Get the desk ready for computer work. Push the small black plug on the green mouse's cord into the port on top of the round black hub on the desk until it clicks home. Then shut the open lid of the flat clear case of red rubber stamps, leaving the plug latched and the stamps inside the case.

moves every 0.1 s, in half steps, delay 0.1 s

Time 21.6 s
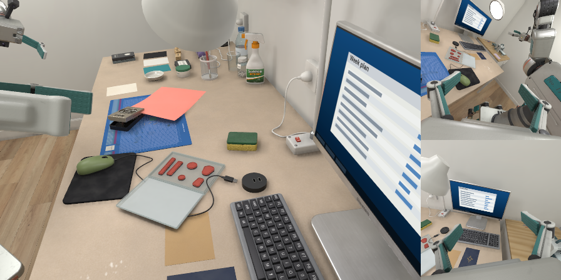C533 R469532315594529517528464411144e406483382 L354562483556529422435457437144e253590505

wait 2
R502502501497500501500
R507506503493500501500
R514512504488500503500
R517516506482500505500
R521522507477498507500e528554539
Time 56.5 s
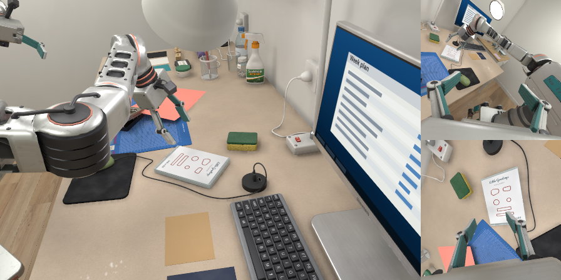C533 R467615447532593519456533416080e444561351 L353562483556529422435457437144e252590505

hold
hold
R500500500500500500500
hold
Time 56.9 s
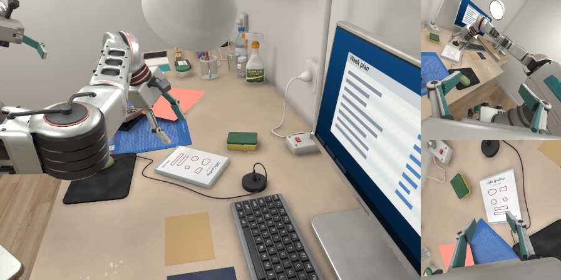C533 R466614446532593519456532416080e444561350 L353562483556529422435457437144e252590505

hold
hold
hold
hold
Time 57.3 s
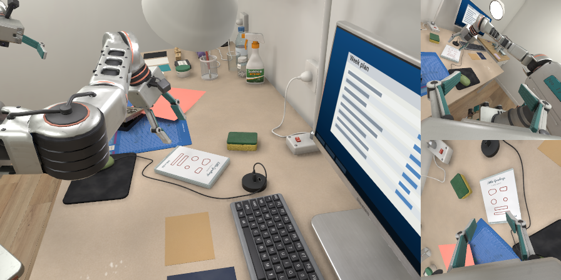C533 R466614446532593519456532416080e444561350 L353562483556529422435457437144e252590505

hold
hold
hold
hold
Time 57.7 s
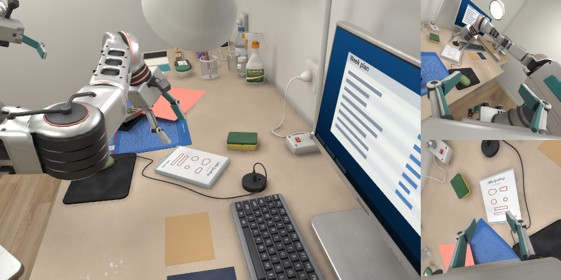C533 R466614446532593519456532416080e444561350 L353562483556529422435457437144e252590505

done
